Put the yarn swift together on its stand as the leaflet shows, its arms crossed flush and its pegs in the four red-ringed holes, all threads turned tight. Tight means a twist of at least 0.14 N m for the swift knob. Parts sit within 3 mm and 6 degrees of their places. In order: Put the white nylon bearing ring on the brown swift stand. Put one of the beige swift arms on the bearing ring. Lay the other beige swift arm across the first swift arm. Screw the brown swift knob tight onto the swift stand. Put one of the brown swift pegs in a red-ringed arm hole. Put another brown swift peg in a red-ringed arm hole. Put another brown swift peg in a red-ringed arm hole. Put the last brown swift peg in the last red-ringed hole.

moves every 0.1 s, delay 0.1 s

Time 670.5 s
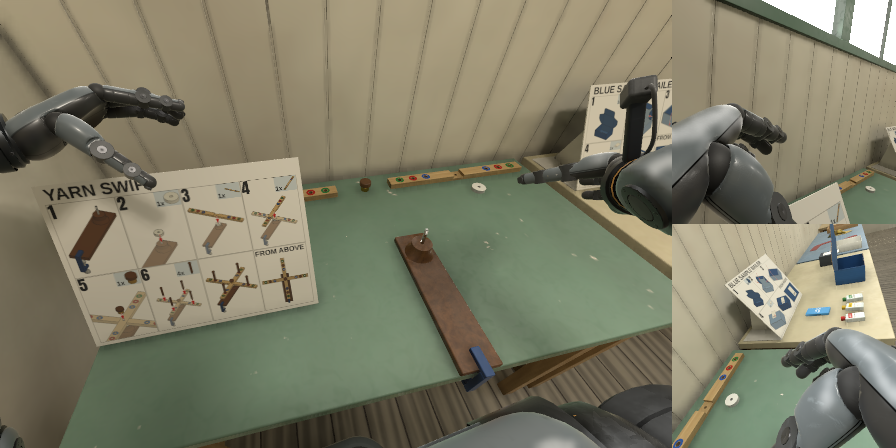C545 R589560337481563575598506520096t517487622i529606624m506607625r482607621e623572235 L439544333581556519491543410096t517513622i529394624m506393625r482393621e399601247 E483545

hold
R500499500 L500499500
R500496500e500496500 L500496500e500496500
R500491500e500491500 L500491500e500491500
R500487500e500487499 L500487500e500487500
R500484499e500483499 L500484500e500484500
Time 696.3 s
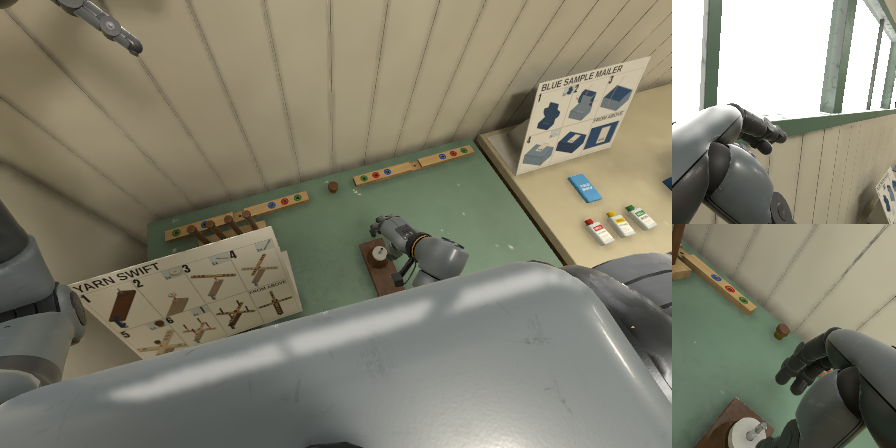C564 R533664314488599509451486586054t517511624i527582625m506582624r484582621e609589229 L443538340581556515487543411096t517513622i529394623m506393625r482393621e399594257 E486564

R498478506505483508500
R497475508505483508500
R494470512505484508500
R490466517505485507500
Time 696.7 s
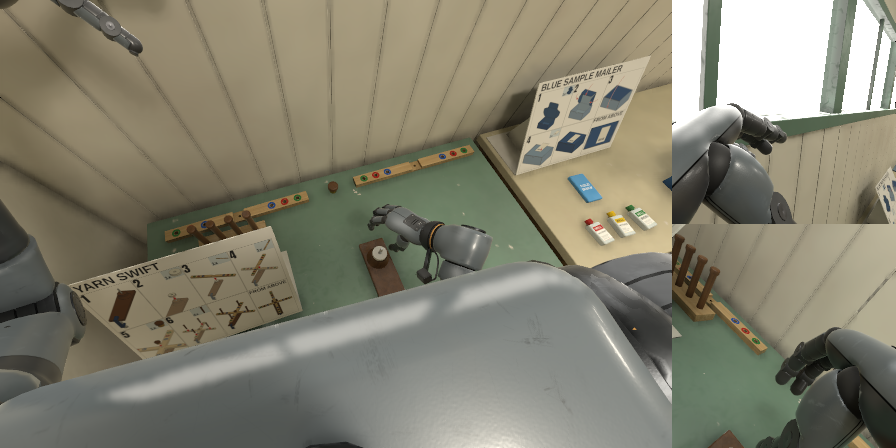C564 R532654318474596512434473570055t517511624i527582625m506582624r484582621e620576242 L443538340581556515487543411096t517513622i529394623m506393625r482393621e399594257 E486564

R484462523504487506500
R478462528502490504500
R472468531500495502500
R467475533500498501500
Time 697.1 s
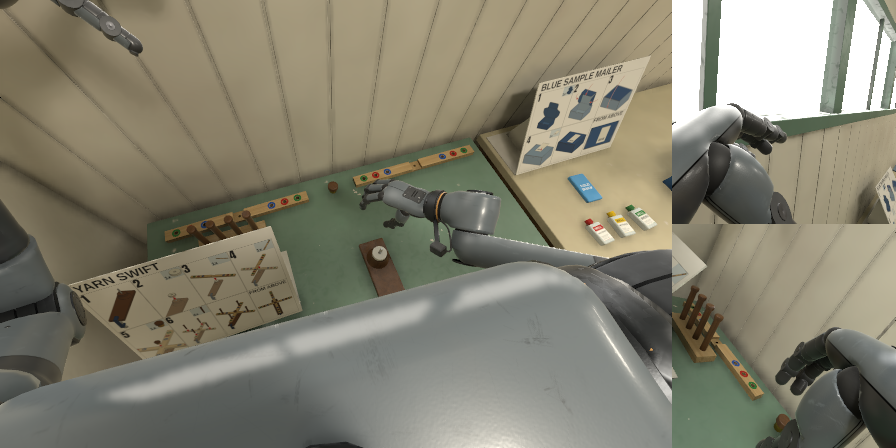C564 R524638328465593512425465556055t517511624i527582625m506582624r484582621e623566263 L443538340581556515487543411096t517513622i529394623m506393625r482393621e399594257 E486564

R462485534500500500500
R459495534499502499500
R457505532498505497500
R455514529497507496500
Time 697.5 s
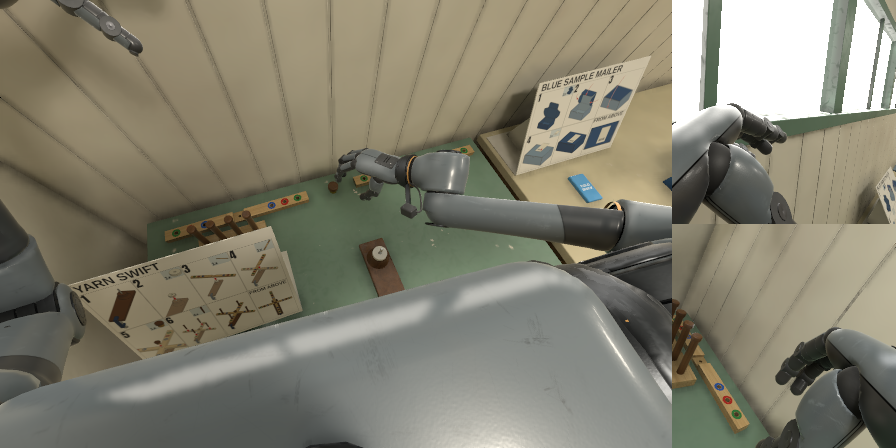C564 R507633343466593511426466558055t517511624i527582625m506582624r484582621e614575282 L443538340581556515487543411096t517513622i529394623m506393625r482393621e399594257 E486564

R455522526497509495500
R456527523497511494500e452545521
R458531519496513493500
R459535517495514493500
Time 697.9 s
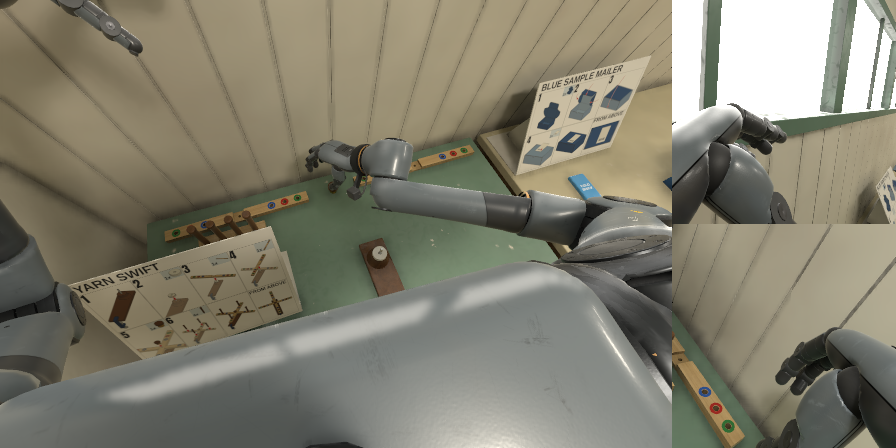C564 R489643354475596510433475570055t517511624i527582625m506582624r484582621e593594292 L443538340581556515487543411096t517513622i529394623m506393625r482393621e399594257 E486564

R461539515495515493500
R463542513495516492500
R465543511495516492500
R467545509496515492500e438514502
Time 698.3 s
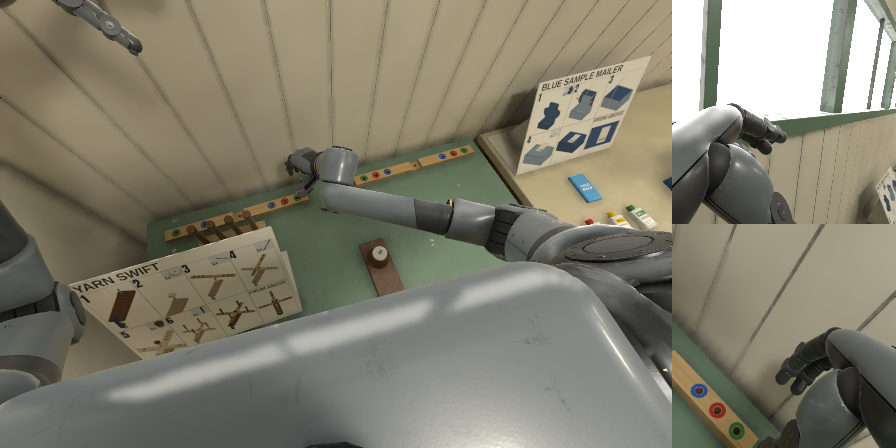C564 R473660360488599505448489584054t517511624i527582625m506582624r484582621e567605295 L443538340581556515487543411096t517513622i529394623m506393625r482393621e399594257 E486564

R471543506496513493500e443507501
R476540505497511494500e448503499
R483534502498508496500e458500497
R490526500499506497500e470499496
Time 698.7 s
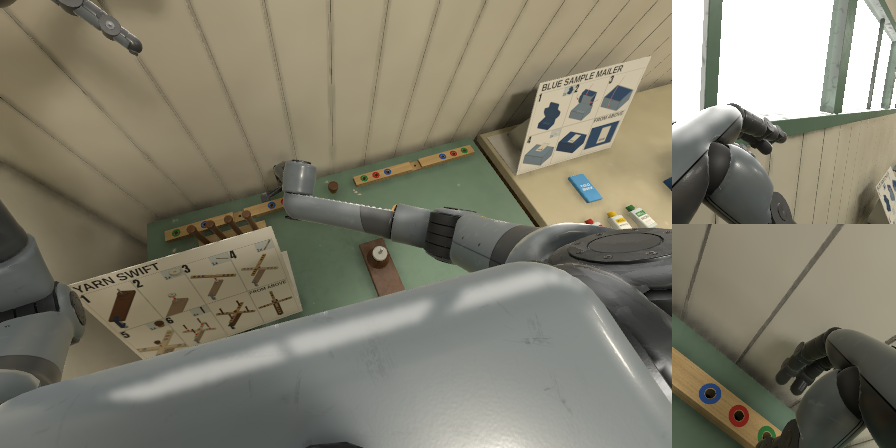C564 R462677363498600501463498593054t517511624i527582625m506582624r484582621e546606295 L443538340581556515487543411096t517513622i529394623m506393625r482393621e399594257 E486564

R496515499
hold
R500501499500501500500
hold
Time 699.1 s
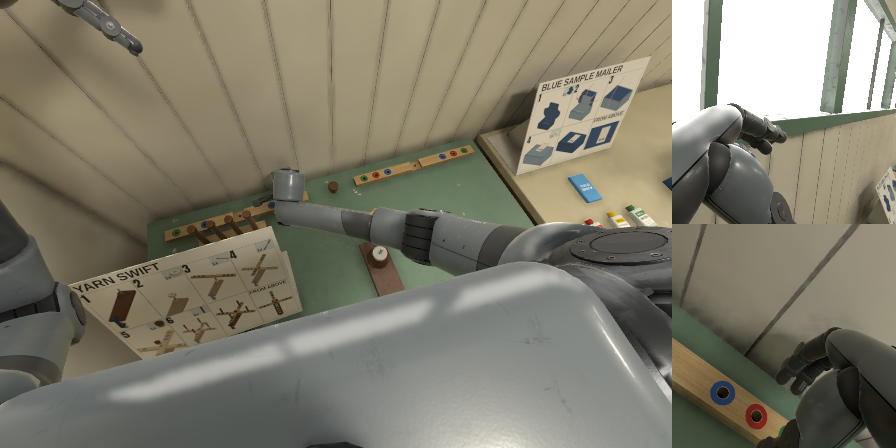C564 R460682363500600500466500594054t517511624i527582625m506582624r484582621e542606295 L443538340581556515487543411096t517513622i529394623m506393625r482393621e399594257 E486564

hold
hold
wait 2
R501501499
hold
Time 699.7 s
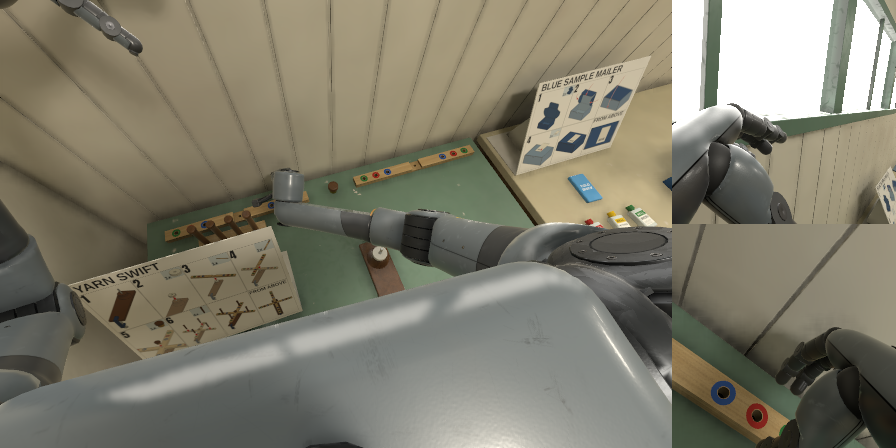C564 R460682363500600500467500594054t517511624i527582625m506582624r484582621e541606294 L443538340581556515487543411096t517513622i529394623m506393625r482393621e399594257 E486564

hold
hold
R504512504t500503500i500499500r500497500
R507524508t500508500i500497500m500498500
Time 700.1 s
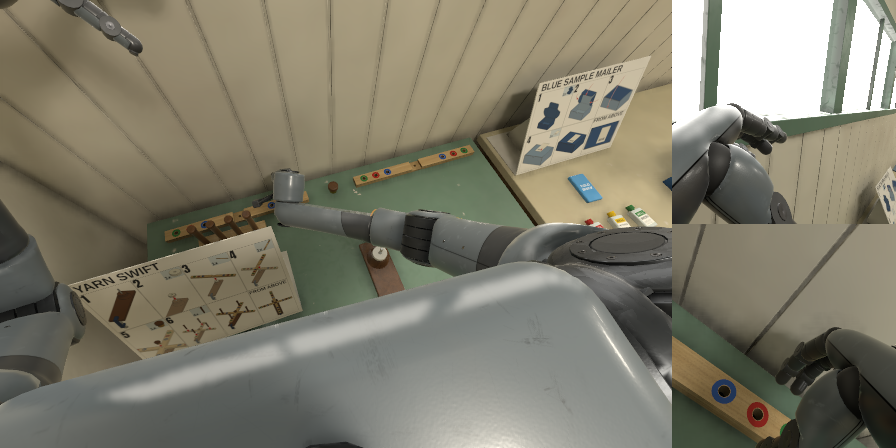C564 R461684364500600500467500594054t517512624i527581625m506582624r484582621e541606294 L443538340581556515487543411096t517513622i529394623m506393625r482393621e399594257 E486564

R505528506t500503500i500498500r500498500
R501524503t500504500i500497500
R499515500t500498500i500499500m500498500
hold
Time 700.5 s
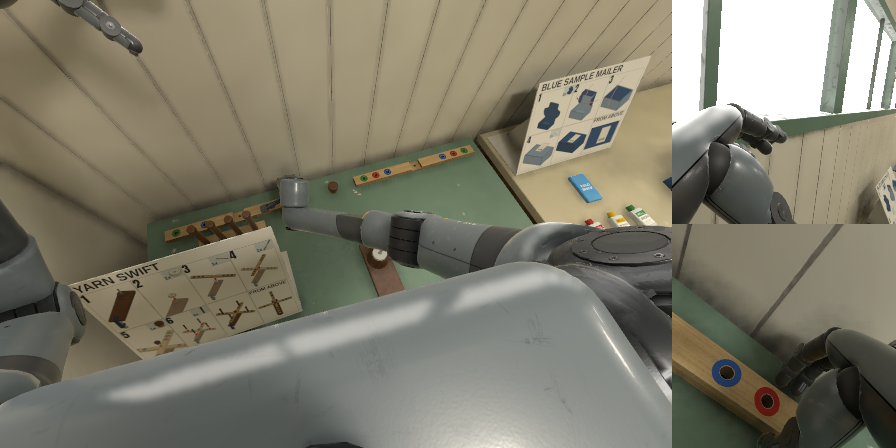C564 R462694365500600500467500594046t517516624i526578625m506580624r484580621e534605293 L443538340581556515487543411096t517513622i529394623m506393625r482393621e399594256 E486564

hold
hold
hold
hold
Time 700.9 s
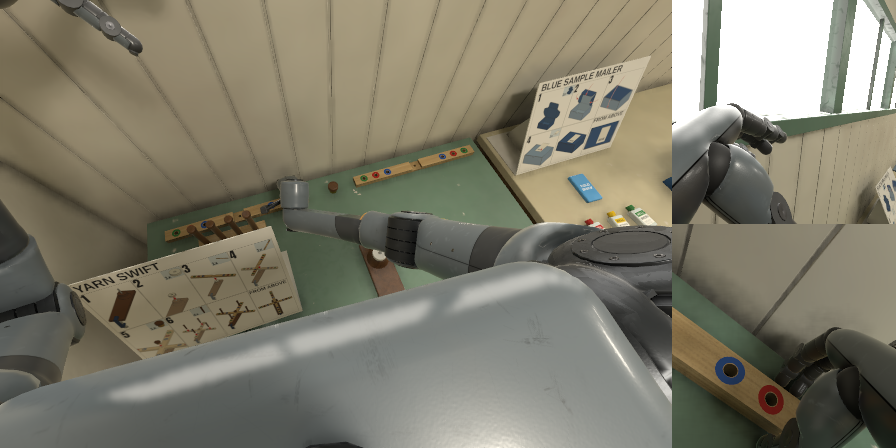C564 R462694365500600500467500594048t517514624i526578625m506579624r484580621e534605293 L443538340581556515487543411096t517513622i529394623m506393625r482393621e399594257 E486564

R500500500t500505500i499494500m500495500r501494500
Rt500511500i499489500m500489500r501489500
R501500500t500512500i499488500m500488500r501488500
Rt500510500i499495500m500495500r501494500
Rt501506499i500496499m500499499
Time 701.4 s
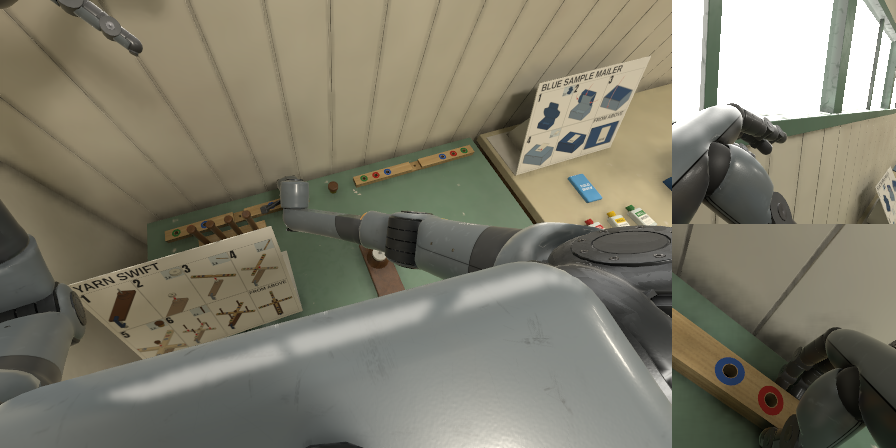C564 R462694365500600500467500594032t516521624i526570625m506570625r485569622e534605293 L443538340581556515487543411096t517513622i529394623m506393625r482393621e399594257 E486564

Rt502521494i499489497m500496498r500496499
Rt504534488i499481494m500491497r500494498
Rt504536486i498480493m500490496
R502500500t504537485i498477492m500488496
R511499499500505500500t504536486
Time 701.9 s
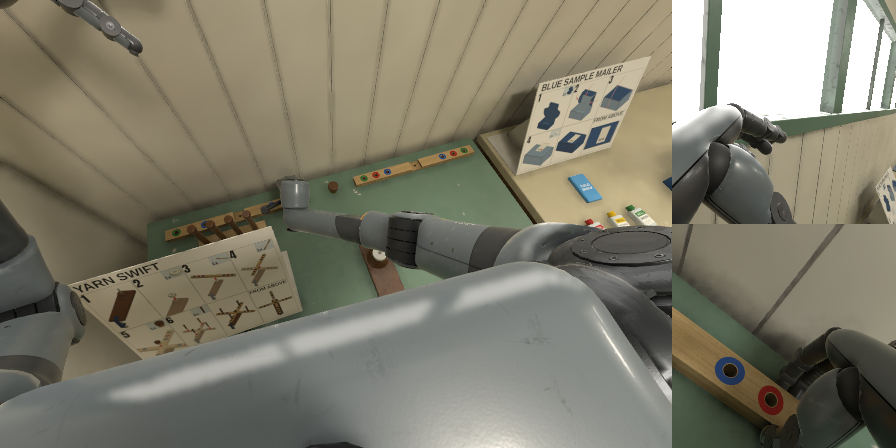C564 R463694365500600500467500594030t517523623i526569625m506569624r485569621e535606293 L443538340581556515487543411096t517513622i529394623m506393625r482393621e399594257 E486564

R521498497500509500500t504535487i498478493m500489497
R528498493500511500500t504533488i498480494m500490497
R531498490500512500500t504531490i499482495r500495499
R532499488500512500500t504529491i499483495m500491497e530510489
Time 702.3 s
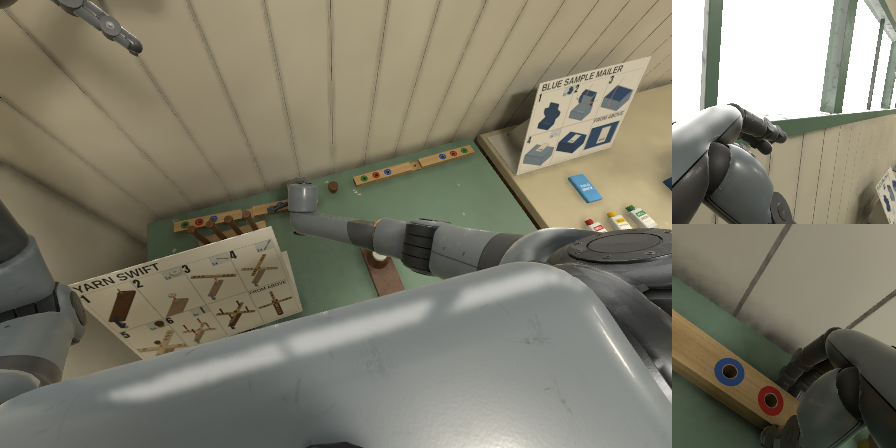C564 R474694362500600500481500598030t516523623i525569625m506569624r485569621e545610289 L443538340581556515487543411096t517513622i529394623m506393625r482393621e399594257 E486564

R531500487500511500500t503527492i499484496m500492498r500496499
R531500486499509500500t503525493i499485496
R530499487499507500500t503524493m500493498
R532500489500506500500t503523494i499486496
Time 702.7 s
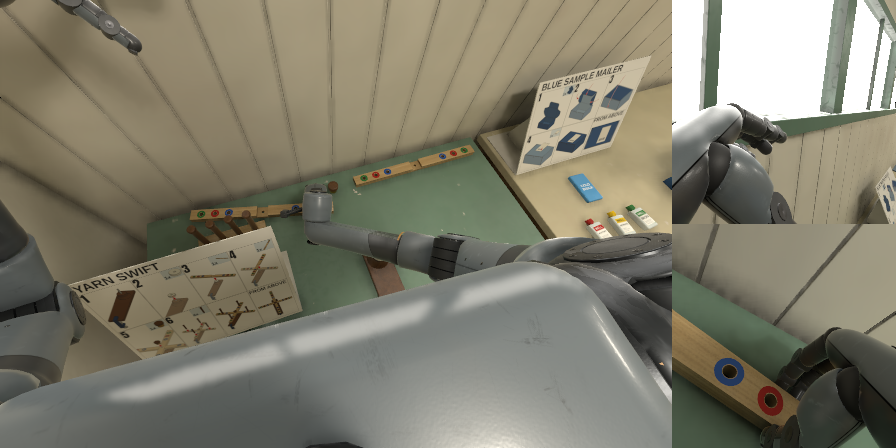C564 R485693357500600500494500600030t516522624i525569625m506569625r485569621e555613285 L443538340581556515487543411096t517513622i529394623m506393625r482393621e399594257 E486564

R532500492500505500500
R534500495
R533500498t502524493e527496494
R534501499t502526493i499485496m500493498e527495495
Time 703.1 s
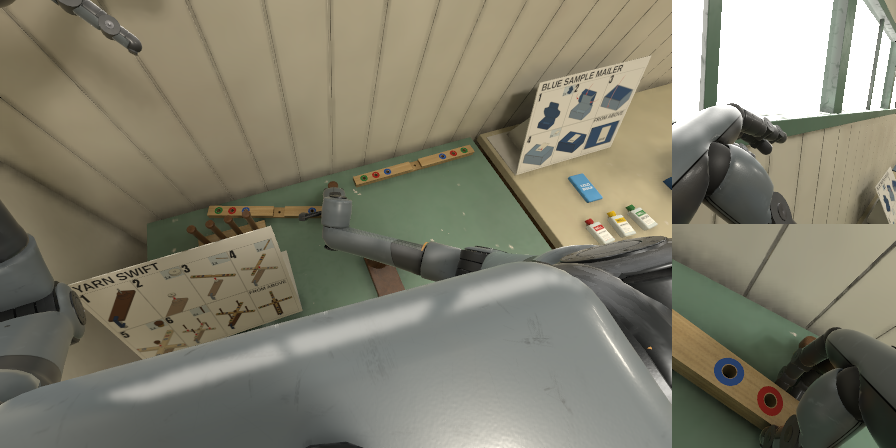C564 R501693354500600500499500600031t517522624i525569625m506569625r485569621e569613279 L443538340581556515487543411096t517513622i529394623m506393625r482393621e399594257 E486564

R533500500t503527492i499484495e525495495
R531501500t503529491i499483495m500492497e522495494
R526500500e518495495
R515501500t503530491r500496499
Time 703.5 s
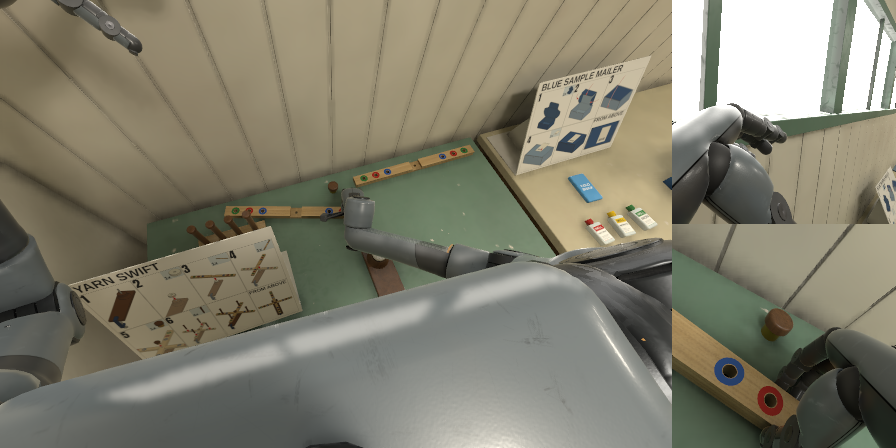C564 R514694354500600500499500600030t517522624i525569625m506569624r485569621e579611277 L443538340581556515487543411096t517513622i529394623m506393625r482393621e399594257 E486564

R505500500t503529491
hold
hold
Rt502521495i499488497m500494499r500497499
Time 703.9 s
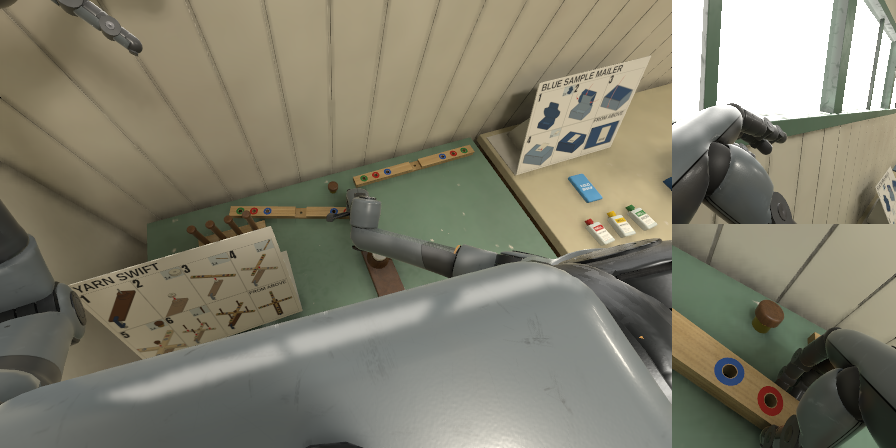C564 R515694354500600500499500600031t517521624i526569625m506569625r485569621e580611276 L443538340581556515487543411096t517513622i529394623m506393625r482393621e399594257 E486564

Rt501507499i500496499m500498500r500499500
R500500500t500499500i500501500m500501500r500501500
Rt500499500i500501500r500502500
Rt500499500i500502500m500502500r500502500
Rt500499500i500502500m500503500r500503500
Rt500496500i501506500m500506500r499506500
R500497500t500493500i501508500m500508500r499508500
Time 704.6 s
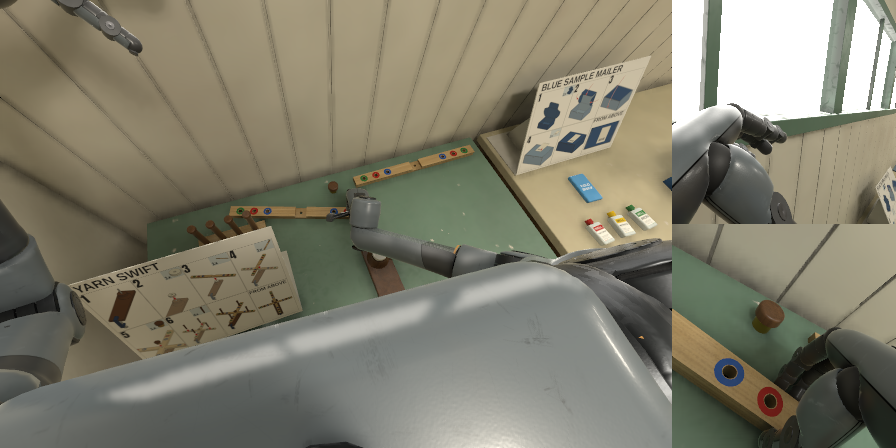C564 R515694354500600500499500600039t517518624i526573625m506573625r485573621e579611276 L443538340581556515487543411096t517513622i529394623m506393625r482393621e399594257 E486564

R500486499501500501500t500495500
R497474499502500501500t500498500m500503500
R484469499505501502500
R469472498506501503500t500501500e491504501
